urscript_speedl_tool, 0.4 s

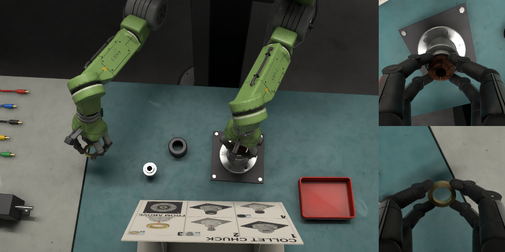R -321 1206 413, -15 94 -31, -87 2 50, 23, tips 19 -19 146, 18 19 146, -18 19 146, -18 -19 146. L 107 1208 419, 0 100 0, -90 0 43, 21, tips 19 16 146, 18 -20 147, -18 -20 147, -18 19 147. Base. Camera 2175, -3 93 37, 100 3 0

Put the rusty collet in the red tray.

speedl(in_tool([0.001, 0.000, 0.001, 0.00, 0.00, 0.00]), a=5) # right
rq_move(239) # right
set_thumb([0.000, 0.000, 0.000]) # right
set_index([0.000, 0.000, 0.000]) # right
set_middle([0.000, 0.000, 0.000]) # right
set_ring([0.000, 0.000, 0.000]) # right
speedl(in_tool([0.001, -0.001, -0.056, 0.00, 0.00, 0.00]), a=5) # left
rq_move(255) # left
set_thumb([0.000, -0.004, -0.005]) # left
set_index([0.000, 0.009, -0.005]) # left
set_middle([0.000, 0.006, -0.005]) # left
set_ring([0.000, -0.007, -0.008]) # left
set_base([0.000, 0.000, 0.000])
